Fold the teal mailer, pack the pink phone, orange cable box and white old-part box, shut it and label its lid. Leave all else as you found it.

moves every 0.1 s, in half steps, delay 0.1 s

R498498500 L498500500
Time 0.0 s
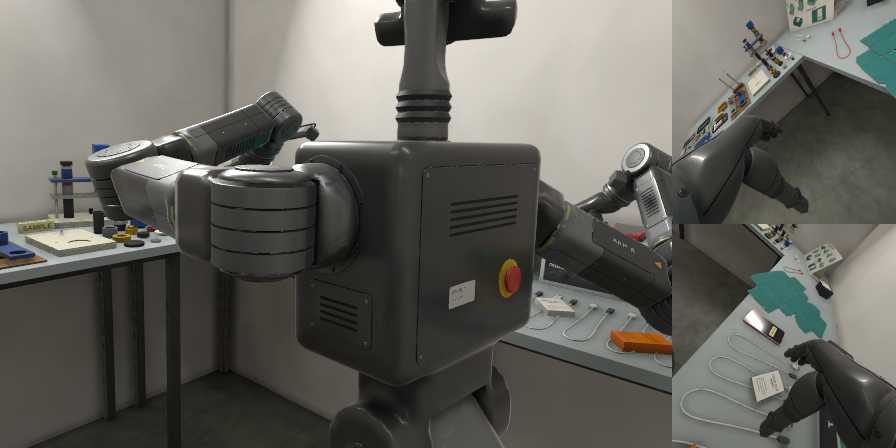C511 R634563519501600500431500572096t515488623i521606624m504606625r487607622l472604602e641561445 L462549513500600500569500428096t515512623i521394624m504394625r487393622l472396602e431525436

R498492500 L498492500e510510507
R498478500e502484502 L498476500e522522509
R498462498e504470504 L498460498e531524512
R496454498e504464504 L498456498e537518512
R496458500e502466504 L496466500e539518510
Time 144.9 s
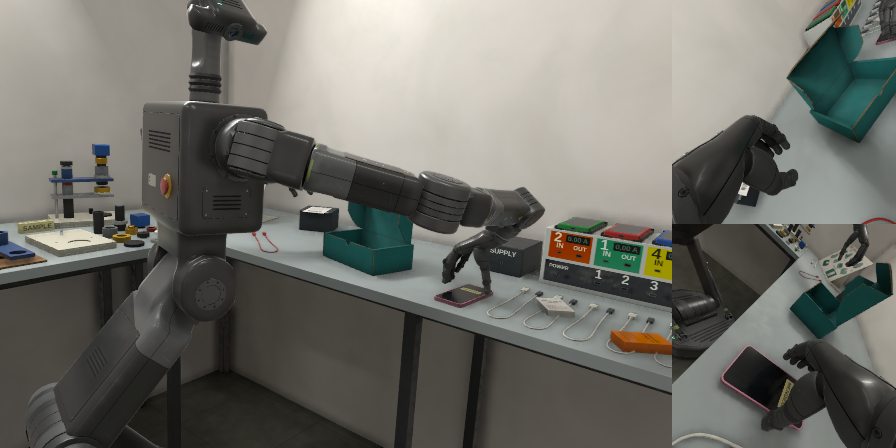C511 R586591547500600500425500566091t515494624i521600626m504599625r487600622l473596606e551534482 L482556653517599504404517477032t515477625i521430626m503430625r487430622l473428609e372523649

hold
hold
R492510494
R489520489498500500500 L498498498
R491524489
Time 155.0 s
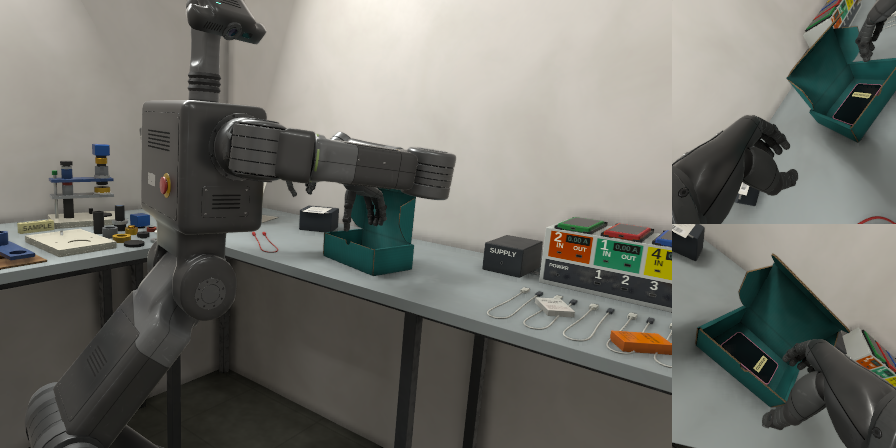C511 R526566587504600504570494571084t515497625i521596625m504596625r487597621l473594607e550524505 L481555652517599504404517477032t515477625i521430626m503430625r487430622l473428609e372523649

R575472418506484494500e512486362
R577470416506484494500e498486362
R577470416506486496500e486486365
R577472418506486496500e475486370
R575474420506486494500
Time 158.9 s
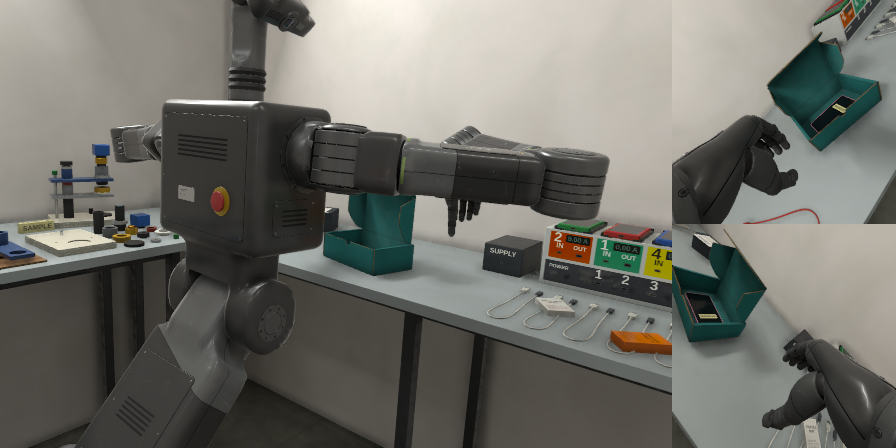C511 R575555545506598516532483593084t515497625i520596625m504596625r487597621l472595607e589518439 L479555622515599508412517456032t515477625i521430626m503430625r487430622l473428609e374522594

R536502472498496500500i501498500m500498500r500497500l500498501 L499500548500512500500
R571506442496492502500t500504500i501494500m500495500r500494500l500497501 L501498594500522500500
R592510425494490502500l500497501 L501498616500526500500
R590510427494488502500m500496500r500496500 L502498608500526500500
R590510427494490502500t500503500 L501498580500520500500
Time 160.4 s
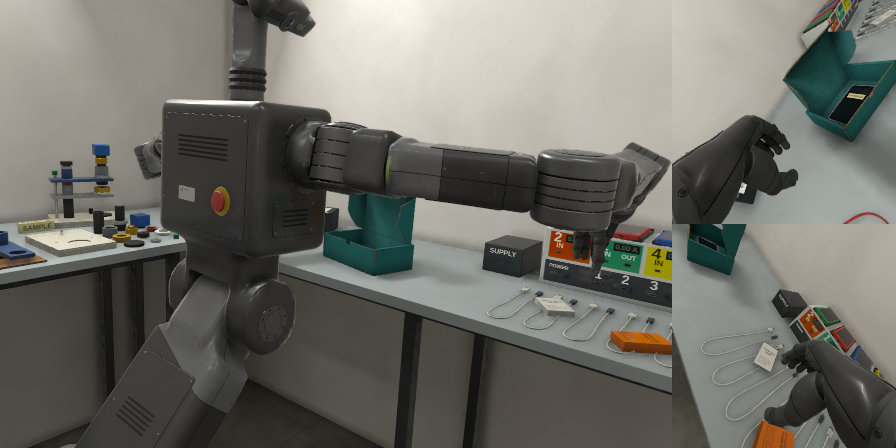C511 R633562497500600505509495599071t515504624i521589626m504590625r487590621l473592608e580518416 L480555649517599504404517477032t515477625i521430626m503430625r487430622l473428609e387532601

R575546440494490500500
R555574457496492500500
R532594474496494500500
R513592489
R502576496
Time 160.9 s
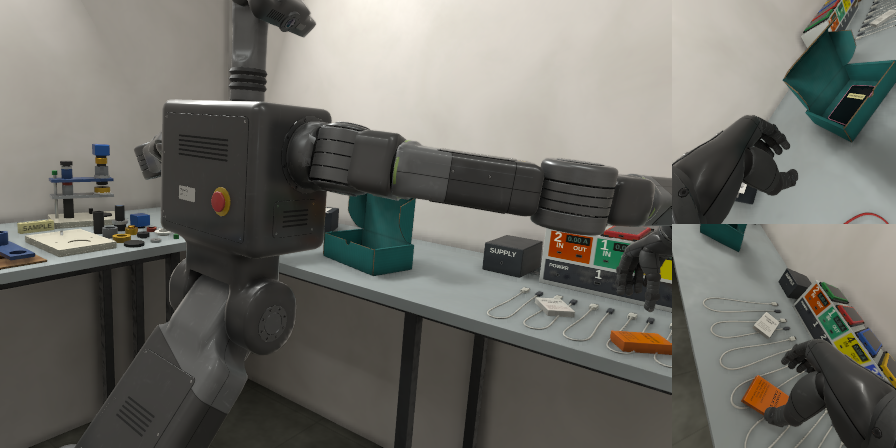C511 R649577484499600501501499600071t515504625i521589626m504590625r487590621l473592608e584522426 L480555649517599504404517477032t515477625i521430626m503430625r487430622l473428609e387532601

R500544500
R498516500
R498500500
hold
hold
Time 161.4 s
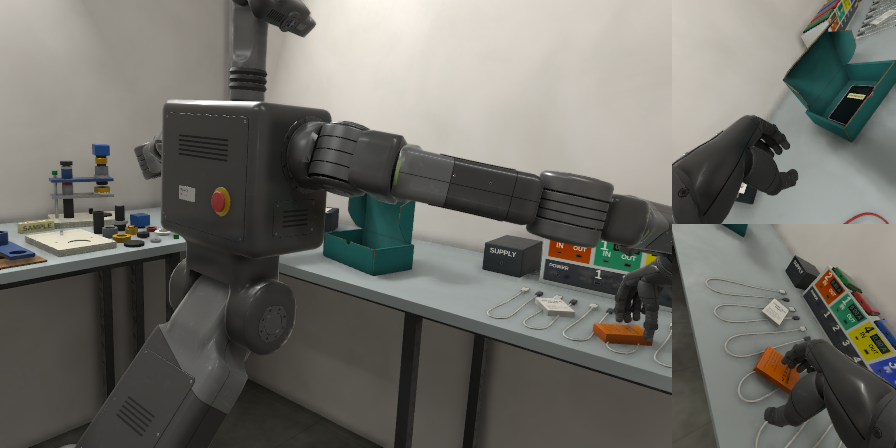C511 R650588484500600500500500600071t515504625i521589626m504590625r487590621l473592608e585526428 L480555649517599504404517477032t515477625i521430626m503430625r487430622l473428609e387532601

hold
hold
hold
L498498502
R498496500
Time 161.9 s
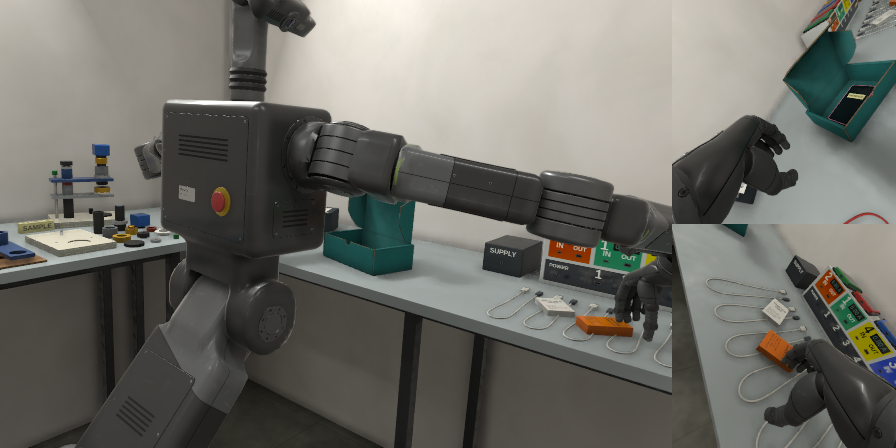C511 R650588483500600500500500600071t515504625i521589626m504590625r487590621l473592608e585526428 L480555649517599504404517477032t515477625i521430626m503430625r487430622l473428609e387532601

hold
hold
hold
R486498527
R475498557
R468498574e503494510
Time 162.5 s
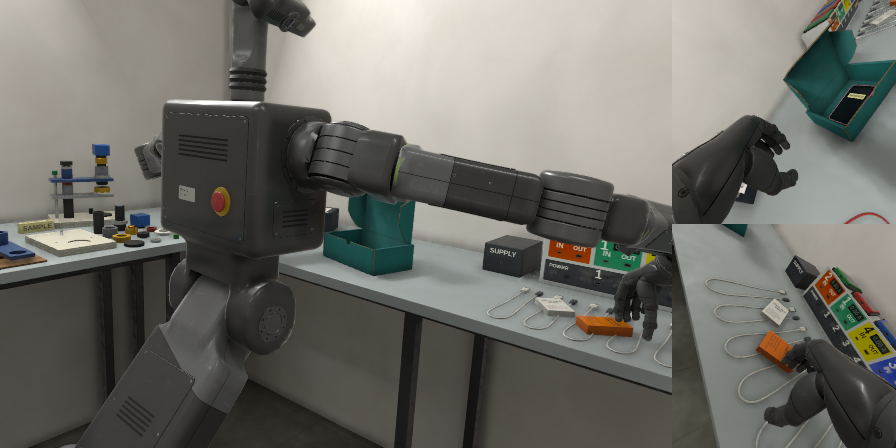C511 R649588485500600500500500600071t515504625i521589626m504590625r487590621l473592608e585526428 L480555649517599504404517477032t515477625i521430626m503430625r487430622l473428609e387532601

R470496568
R473496559
R480498543
R487498525
R493498514
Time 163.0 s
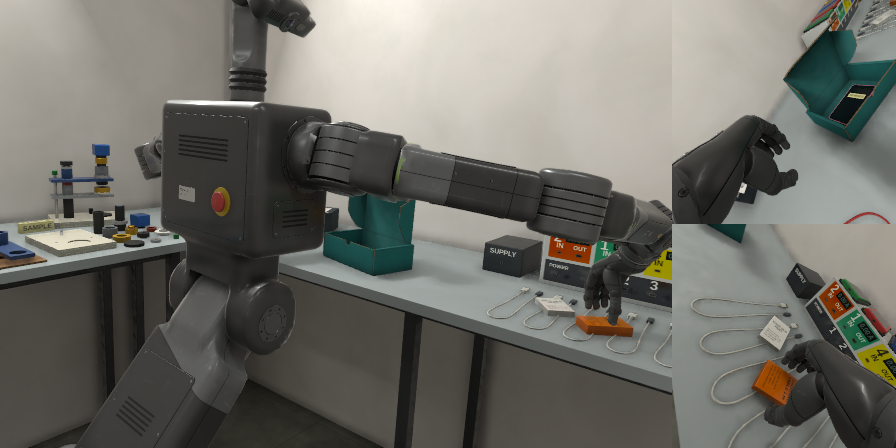C511 R642588501500600500500500600071t515504625i521589626m504590625r487590621l473592608e586526431 L480555650517599504404517477032t515477625i521430626m503430625r487430622l473428609e387532601

hold
hold
hold
R498498498
R498500498
R500512500500498500500
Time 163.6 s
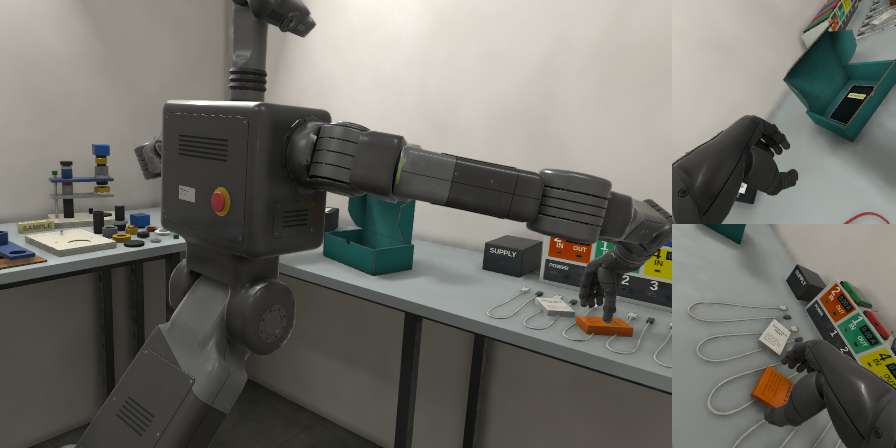C511 R641588503500600500500500600071t515504625i521589626m504590625r487590621l473592608e586526432 L480555649517599504404517477032t515477625i521430626m503430625r487430622l473428609e387532601

R504526500
R502530502500498500500
R500524502
R500516500
R500508498
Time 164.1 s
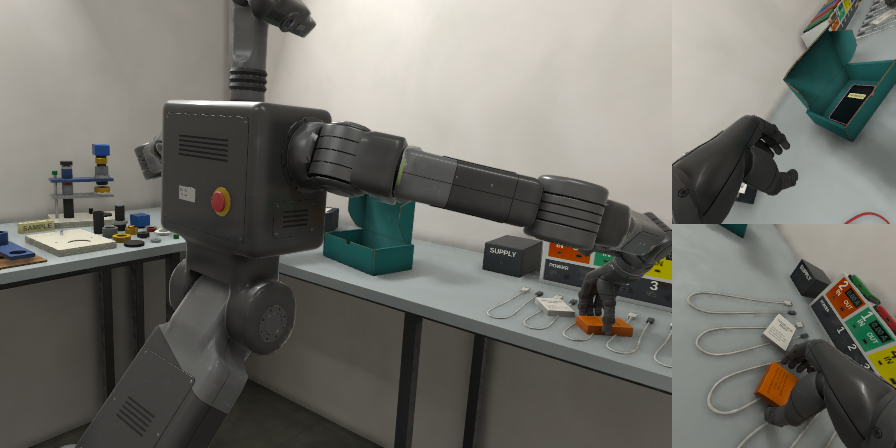C511 R642594504500600500499500600071t515504625i521589626m504590625r487590621l473592608e586528434 L480555649517599504404517477032t515477625i521430626m503430625r487430622l473428609e387532601

R498502498
hold
R498498500
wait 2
Rt500505500i500496500m500494500r500494500l500492501
Rt500510500i500491500m500489500r500488500l500486501
Rt500511500i500490500m500488500r500487500l500486501
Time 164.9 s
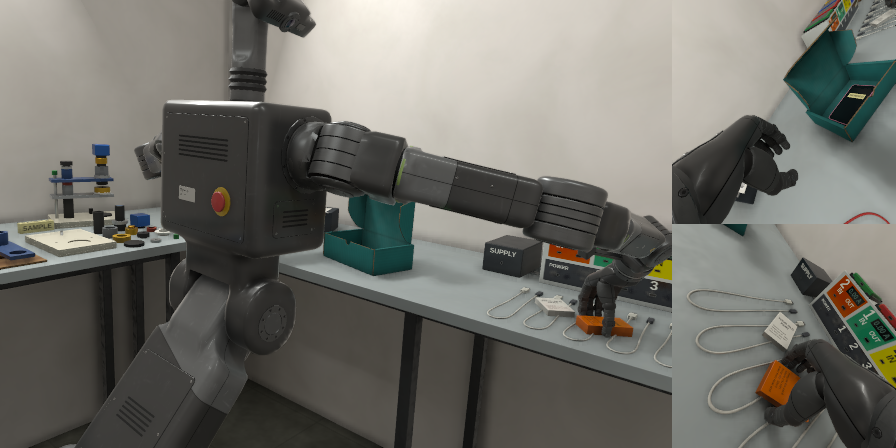C511 R642595504500600500499500600069t515505625i521588626m504589625r487589621l473590609e586529434 L480555649517599504404517477032t515477625i521430626m503430625r487430622l473428609e387532601

Rt500511500i500490500m500488500r500489500l499496500
Rt500504500i500495500m500498500r500495500l500496500
Rt500501500i500500499r501500500l500499500
Rt500507499i500499499m500500499r501500500
Rt500512498i500496499m500498499
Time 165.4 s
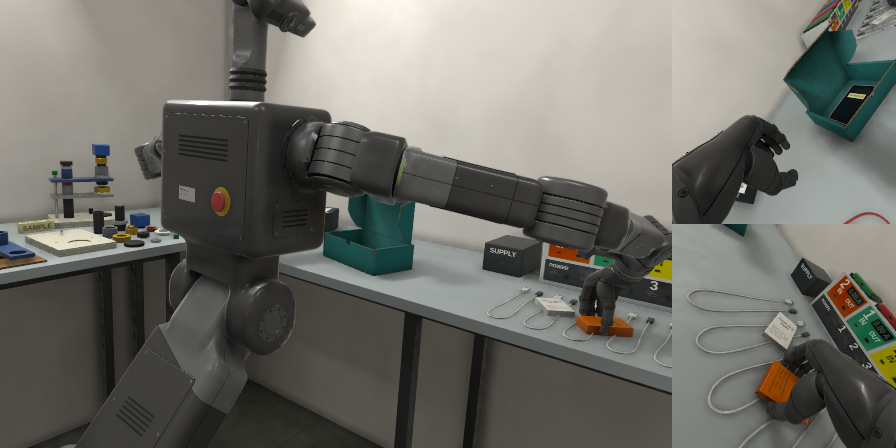C511 R642595504500600500499500600053t516511625i521579625m504579626r487577621l473576609e586529434 L480555649517599504404517477032t515477625i521430626m503430625r487430622l473428609e387532601

Rm500497499r500499500
Rt500512499i500493500m500495500l500498500
Rt499511499m500494499
hold
Rm500495499
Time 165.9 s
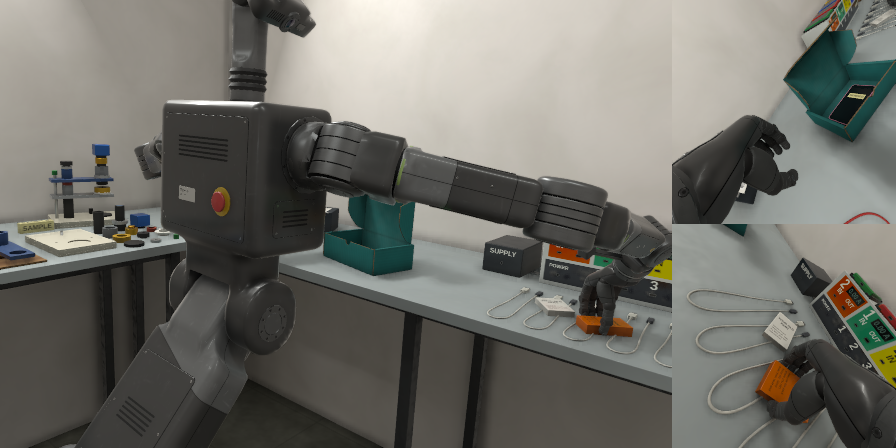C511 R642595504500600500499500600050t516513624i521579626m504578625r488578622l473575609e586529434 L480555649517599504404517477032t515477625i521430626m503430625r487430622l473428609e387532601

hold
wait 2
R498484498
R498464498
R500428500
R498400500e499462484
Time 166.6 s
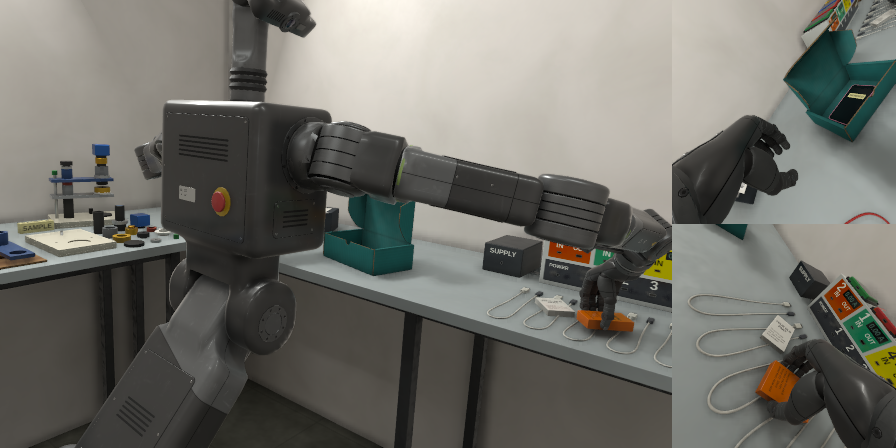C511 R642591503500600500499500600050t515513624i521579626m504578625r488578622l473575609e586528433 L480555649517599504404517477032t515477625i521430626m503430625r487430622l473428609e387532601

R492386504500504500500e497456480
R479390511500510500500e495460476
R454416531500518500500
R429446548500522500500
R412476561500524500500
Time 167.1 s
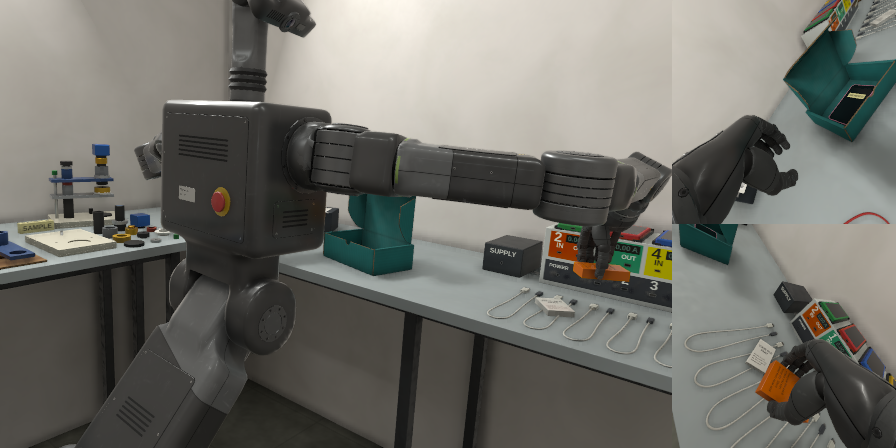C511 R638567507500600500506500600050t515513624i521579626m504578625r488578622l473575609e585519428 L480555649517599504404517477032t515477625i521430626m503430625r487430622l473428609e387532601

R406494565500524500500
R402504567500524502500
R404504565500524502500
R404504567502526502500e510492529
R408504565502526500500
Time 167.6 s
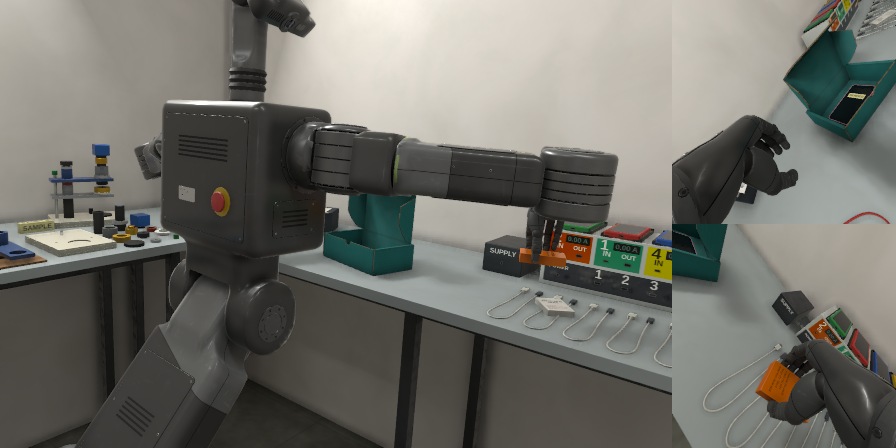C511 R611566525500600499529501596050t515513624i521579626m504578625r488578622l473575609e585518426 L480555649517599504404517477032t515477625i521430626m503430625r487430622l473428609e387532601

R406504565500524500500
R406504567500524500500
R406504567500526502500
R406504565500526502500
R404504565500526500500
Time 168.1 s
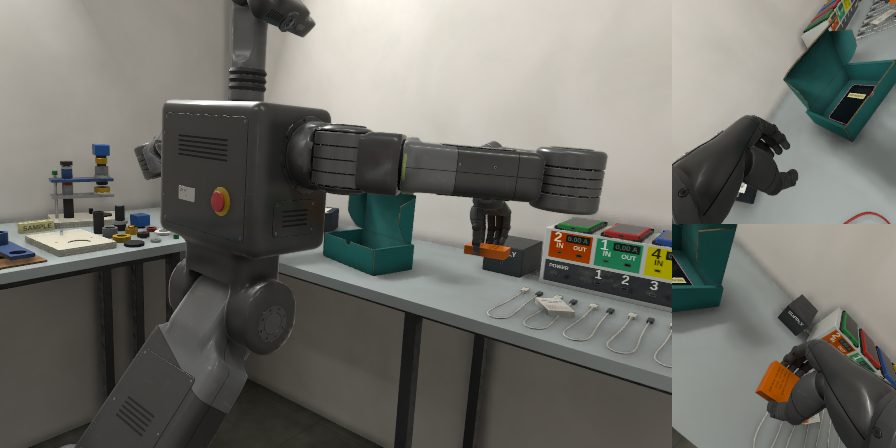C511 R590567541500600500548500588050t515513624i521579626m504578625r488578622l473575609e589518441 L480555650517599504404517477032t515477625i521430626m503430625r487430622l473428609e387532601

R404502565500526500500e504500612 L500498498
R404502567502526500500e493500624
R408502565500524500500e483502627
R408506563500524500500e473506627
R408504563500524500500t501512499e461506628
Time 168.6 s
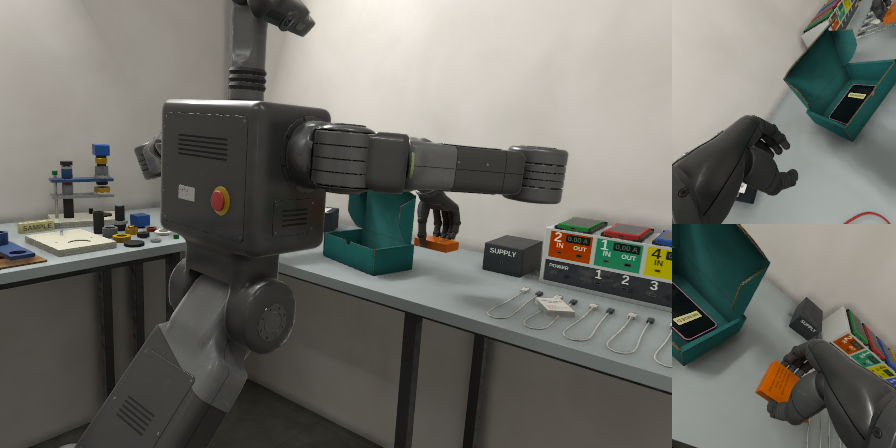C511 R563568560500600499568500573050t515513624i521579626m504578625r488578622l473575609e589519471 L480556650517599504404517477032t515477625i521430626m503430625r487430622l473428609e387532601

R406502563500522500500e449508625
R404504563500520500500e439506621
R406504561502512500500
R408504563
R414504567
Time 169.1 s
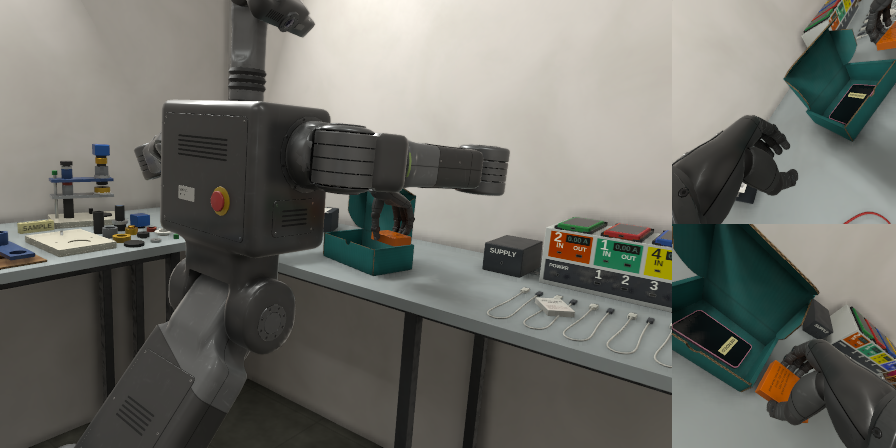C511 R538570578500600500579500562050t516513624i521579626m504578625r488578622l473575609e575520502 L479556650517599504404517477032t515477625i521430626m503430625r487430622l473428609e387532601

R424506572e423504578
R446508571e432500562
R472508563
R492506542
R497502522
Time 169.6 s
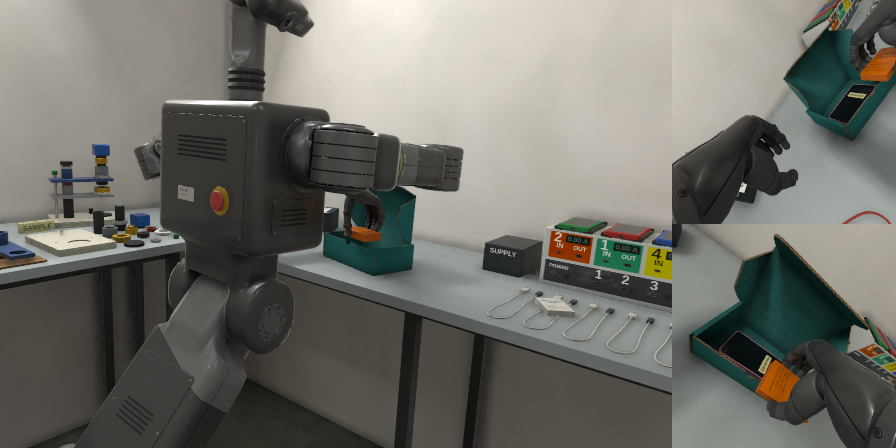C511 R524572596500600500579500562050t516513624i521579626m504578625r488577622l473575609e558522520 L479556650517599504404517477032t515477625i521430626m503430625r487430622l473428609e387532601

R500500506
hold
hold
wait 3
R502498496
hold
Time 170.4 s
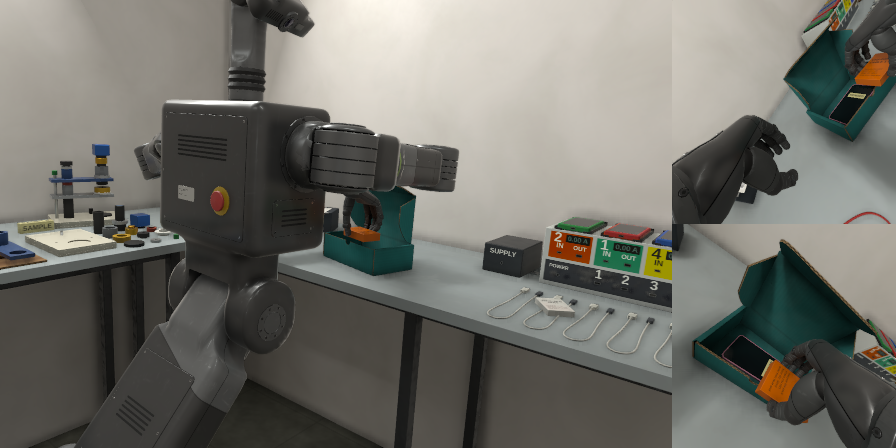C511 R523573598500600500579500562050t516513624i521579626m504578625r488577622l473575609e556522522 L480556650517599504404517477032t515477625i521430626m503430625r487430622l473428609e387532601

Rt499512499m501496499r499498499
hold
hold
R537504522
R570516546
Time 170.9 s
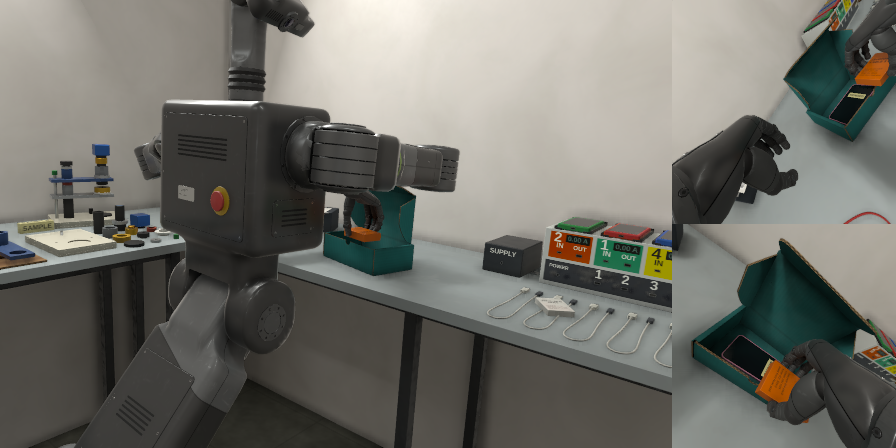C511 R524573598500600500579500562050t515513624i521578626m505578625r487577621l473575609e556522522 L480556650517599504404517477032t515477625i521430626m503430625r487430622l473428609e387532601

R570546544e496520500
R544574529e490534501
R519576511
R504560502
R498540498e488538499
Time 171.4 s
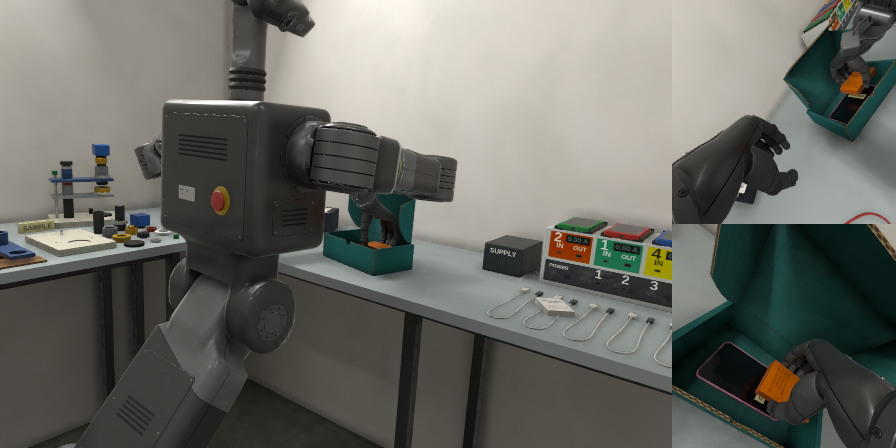C511 R536586606500600500579500562050t515513624i521578626m505578625r487577621l473575609e555529521 L480556650517599504404517477032t515477625i521430626m503430625r487430622l473428609e387532601

R500524496e490534499
R500510496
hold
hold
Rt500509499i500496499m500497499r500499500
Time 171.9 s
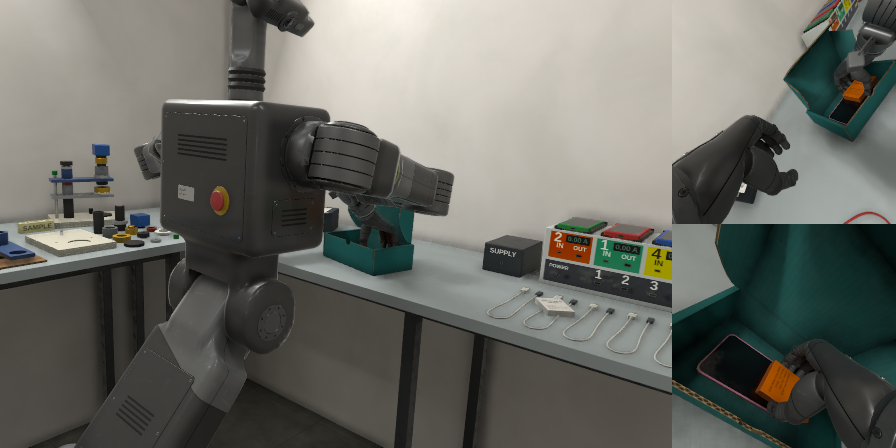C511 R536592606500600500579500562050t515513624i521578625m505578625r487577621l473575609e554535521 L479556650517599504404517477032t515477625i521430626m503430625r487430622l473428609e387532601

Rt500503500i500499500m500499500
R500498498t500499500i500501500m500501500r500501500l500501500
R500490496t500499500i500501500r500502500l500502500
R496450494t500499500i500502500m500502500r500503500l500503500
R489410489t500498500i500503500m500503500r500503500l500503500
R469398476t500495500i500506500m500506500r500507500l500507500
R450414457t500490500i500510500m500511500r500512500l500515498e508458502
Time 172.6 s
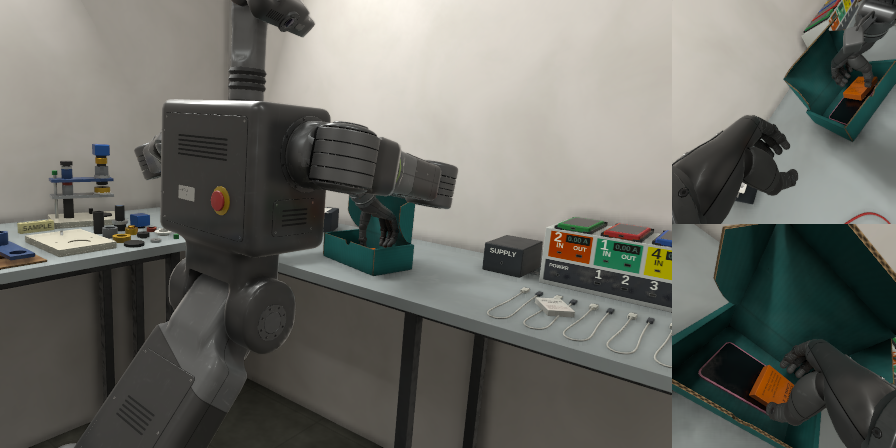C511 R535584606500600500579500562055t515510624i521581625m505580625r487580621l473578610e555531521 L480556650517599504404517477032t515477625i521430626m503430625r487430622l473428609e387532601

R448442433t500493500r501510500e516472493
R461466414498500500500e527488481
R501478404498502500500l500503500e546496463
R545480406498506500500e561496443
R571480410498512502500r500500501e568480434
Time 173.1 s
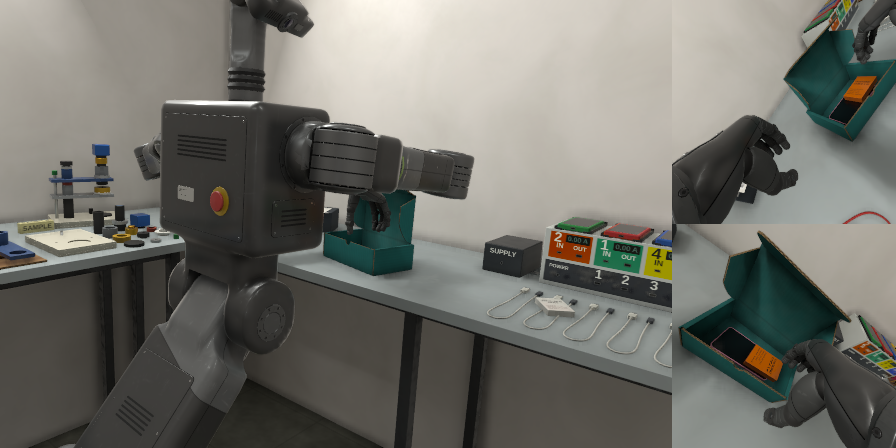C511 R528569587501600500579499561074t515502624i521591626m505591625r487591621l473593608e562525516 L479556650517598504404517477032t515477625i521430626m503430625r487430622l473428609e387532601

R579482416500516502500e564466430
R585482421500518500500e560474423
R588484425498520500500e552484423
R594488431498520500500e547492421
R600492440498520500500e541494420
